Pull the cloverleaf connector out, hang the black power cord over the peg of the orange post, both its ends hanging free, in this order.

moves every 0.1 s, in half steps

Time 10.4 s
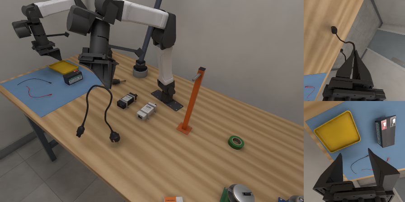C539 R369619484501600500569499427075 L474577360496578438480439424005

L622436496478482501500
L628448498478482498500
L633454500478482498500
L635456499479482495500
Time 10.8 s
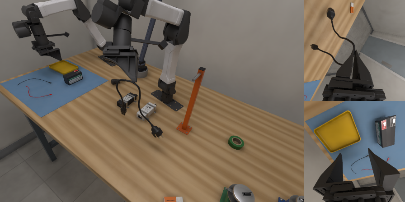C539 R369619484501600500569499427075 L495569360503572431486431428005

L636456496479484495500
L633456495478486493500
L629458495479486495500
L618462496479488495500
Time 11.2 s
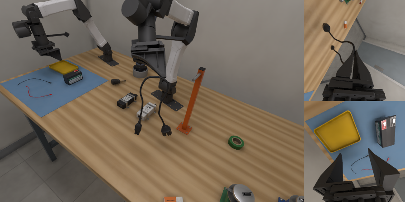C539 R369619484501600500569499427075 L517563359512564424490425435005

L607468497481488494500
L589474501484490495500
L566478501486492496500
L538484500
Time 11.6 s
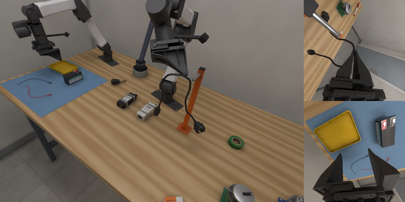C539 R369619484501600500569499427075 L531560359518559421491421439005

L518488500
hold
hold
hold
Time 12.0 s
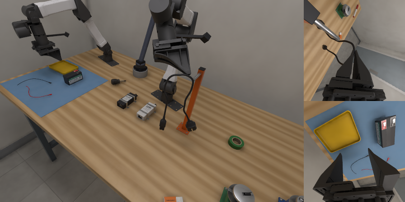C539 R369619484501600500569499427075 L533559360519558421491421440005

hold
hold
hold
hold
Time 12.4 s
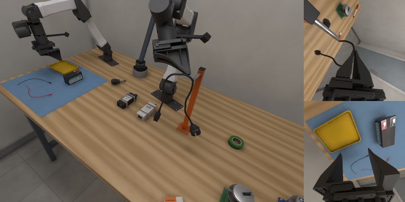C539 R369619484501600500569499427075 L533559360519558421491421440005

hold
hold
hold
hold
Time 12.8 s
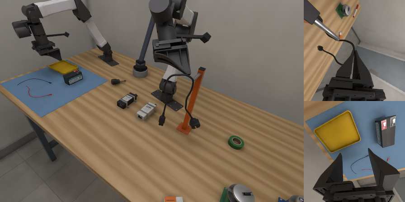C539 R369619484501600500569499427075 L533559360519558421491421440005

hold
hold
hold
hold
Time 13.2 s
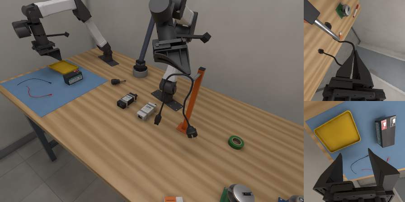C539 R369619484501600500569499427075 L533560360519558421491421440005

hold
hold
hold
hold
